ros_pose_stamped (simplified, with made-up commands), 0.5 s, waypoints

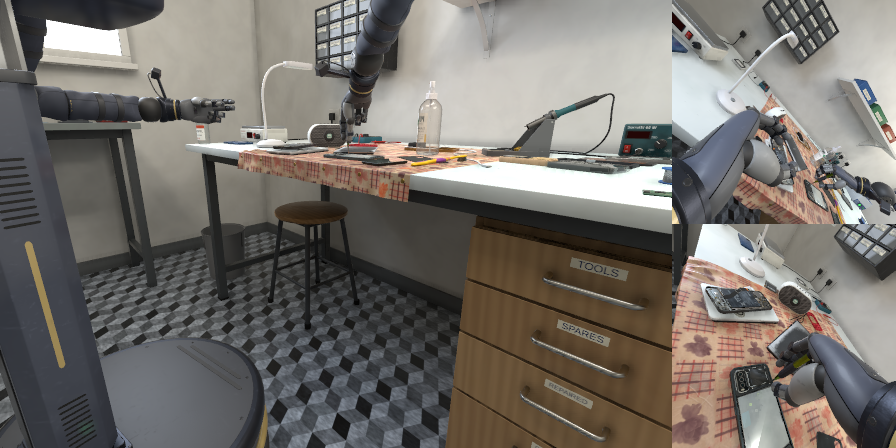R 582 -147 816, 10 13 -99, 72 68 16, 22, tips 15 28 124, 24 66 125, 6 66 125, -10 40 66, -21 39 60. L 470 231 905, 29 -96 0, -96 -29 0, 35, tips 15 -22 124, 24 -72 125, 6 -72 125, -10 -40 66, -22 -39 59. Base. Camera -222 -693 856, 77 56 -29, 59 -81 0
right_pose: {position: {x: 0.5815, y: -0.1469, z: 0.8159}, orientation: {x: 0.393, y: 0.916, z: 0.079, w: 0.018}}
right_gripper: {position: 0.0224}
right_thumb: {thumb_x: 0.0152, thumb_y: 0.0282, thumb_z: 0.1245}
right_index: {index_x: 0.0239, index_y: 0.0656, index_z: 0.1254}
right_middle: {middle_x: 0.0058, middle_y: 0.0657, middle_z: 0.1252}
right_ring: {ring_x: -0.0100, ring_y: 0.0402, ring_z: 0.0659}
right_little: {little_x: -0.0213, little_y: 0.0387, little_z: 0.0597}
left_pose: {position: {x: 0.4700, y: 0.2308, z: 0.9049}, orientation: {x: 0.567, y: -0.421, z: 0.570, w: 0.420}}
left_gripper: {position: 0.0349}
left_thumb: {thumb_x: 0.0154, thumb_y: -0.0221, thumb_z: 0.1241}
left_index: {index_x: 0.0236, index_y: -0.0720, index_z: 0.1252}
left_middle: {middle_x: 0.0060, middle_y: -0.0719, middle_z: 0.1253}
left_ring: {ring_x: -0.0097, ring_y: -0.0399, ring_z: 0.0657}
left_little: {little_x: -0.0216, little_y: -0.0385, little_z: 0.0593}
base: {forward: 0.0000, left: 0.0000, turn_left: 0.000}

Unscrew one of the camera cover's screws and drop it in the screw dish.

right_pose: {position: {x: 0.5803, y: -0.1474, z: 0.8068}, orientation: {x: 0.614, y: 0.786, z: 0.066, w: 0.035}}
right_gripper: {position: 0.0231}
right_thumb: {thumb_x: 0.0153, thumb_y: 0.0284, thumb_z: 0.1245}
right_index: {index_x: 0.0239, index_y: 0.0657, index_z: 0.1254}
right_middle: {middle_x: 0.0058, middle_y: 0.0656, middle_z: 0.1252}
right_ring: {ring_x: -0.0101, ring_y: 0.0403, ring_z: 0.0655}
right_little: {little_x: -0.0206, little_y: 0.0390, little_z: 0.0591}
left_pose: {position: {x: 0.4712, y: 0.2304, z: 0.9043}, orientation: {x: 0.568, y: -0.421, z: 0.569, w: 0.420}}
left_gripper: {position: 0.0346}
left_thumb: {thumb_x: 0.0156, thumb_y: -0.0221, thumb_z: 0.1244}
left_index: {index_x: 0.0236, index_y: -0.0715, index_z: 0.1252}
left_middle: {middle_x: 0.0060, middle_y: -0.0720, middle_z: 0.1253}
left_ring: {ring_x: -0.0098, ring_y: -0.0399, ring_z: 0.0657}
left_little: {little_x: -0.0214, little_y: -0.0390, little_z: 0.0587}
